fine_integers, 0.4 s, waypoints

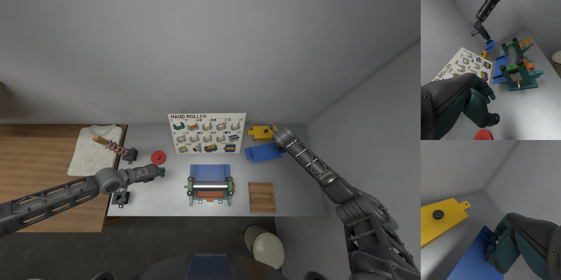R 472 -404 923, -17 10 -98, 27 -95 -14, 0, tips 18 38 106, 19 52 107, 7 44 65, -10 41 57. L 300 267 996, 0 -1 -100, -47 88 -1, 31, tips 16 -24 124, 24 -70 125, 6 -70 125, -10 -40 66. Base. Head 0 69. Camera 216 0 1722, 36 0 -93, 0 -100 0
47159,-40393,92350,-29842,-4268,2299,0,1764,3767,10646,1926,5165,10680,691,4392,6545,-1008,4143,5746,29999,26740,99640,-7604,30470,-115,3124,1556,-2388,12434,2419,-7035,12541,638,-6989,12510,-982,-4012,6573,0,0,0,8,12015

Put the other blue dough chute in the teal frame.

43168,-31809,97178,-27978,-12055,2743,0,2155,6112,8928,2434,3105,8991,690,4390,6307,-1009,4273,5567,30019,26762,99649,-7603,30463,-106,3105,1543,-2401,12433,2436,-7079,12564,608,-6987,12573,-983,-4066,6520,-2,3,-4,15,12013
